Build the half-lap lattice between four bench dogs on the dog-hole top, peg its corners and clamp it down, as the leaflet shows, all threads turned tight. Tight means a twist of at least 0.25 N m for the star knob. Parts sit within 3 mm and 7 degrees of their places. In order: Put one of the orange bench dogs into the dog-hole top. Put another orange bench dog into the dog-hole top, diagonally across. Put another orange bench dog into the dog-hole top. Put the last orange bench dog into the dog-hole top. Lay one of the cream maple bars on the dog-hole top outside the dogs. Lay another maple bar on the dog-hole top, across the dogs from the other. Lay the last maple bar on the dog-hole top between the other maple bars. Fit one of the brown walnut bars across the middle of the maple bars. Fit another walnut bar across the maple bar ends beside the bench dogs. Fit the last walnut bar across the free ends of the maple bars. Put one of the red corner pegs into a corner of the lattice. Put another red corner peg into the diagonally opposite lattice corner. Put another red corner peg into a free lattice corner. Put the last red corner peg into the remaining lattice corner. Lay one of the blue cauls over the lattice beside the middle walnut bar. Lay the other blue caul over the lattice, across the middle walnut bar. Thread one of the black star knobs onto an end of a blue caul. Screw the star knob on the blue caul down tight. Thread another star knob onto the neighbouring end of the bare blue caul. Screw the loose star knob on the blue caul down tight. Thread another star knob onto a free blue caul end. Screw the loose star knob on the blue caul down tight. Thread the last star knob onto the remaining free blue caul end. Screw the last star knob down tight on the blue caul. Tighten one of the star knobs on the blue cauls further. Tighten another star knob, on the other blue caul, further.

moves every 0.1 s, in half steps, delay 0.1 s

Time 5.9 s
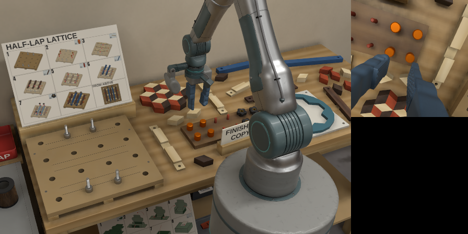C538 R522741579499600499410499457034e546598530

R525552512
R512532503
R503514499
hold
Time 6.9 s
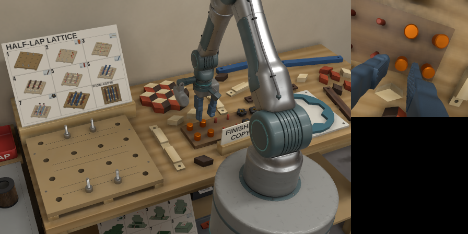C538 R529754582500600500410500457034e546606539

hold
hold
R497510501
R497526501
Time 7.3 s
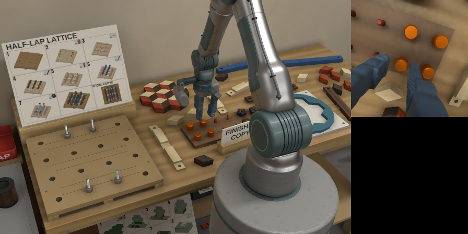C538 R529754582500600500410500457034e546606539

R497534501
R500534500
R504526500
R508516502
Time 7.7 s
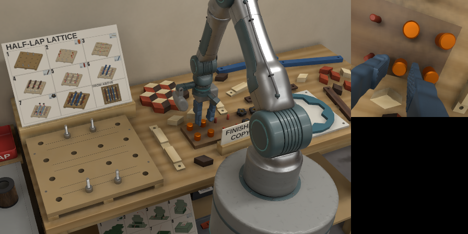C538 R528761582500600500410500457034e544611543

hold
hold
hold
R501498498500500500484
hold
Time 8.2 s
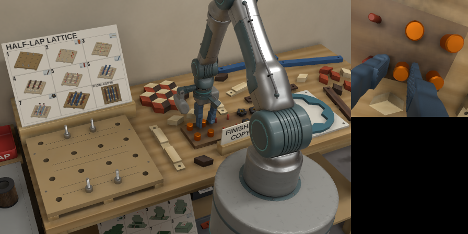C538 R529763583500600500410500457034e545612545

hold
hold
hold
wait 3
R499486497
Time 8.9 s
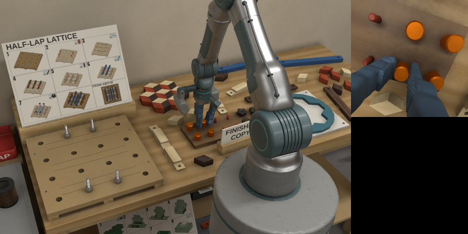C538 R529763583500600500410500457024e545613545

R499470497
R499448497
R492430494
R461424479
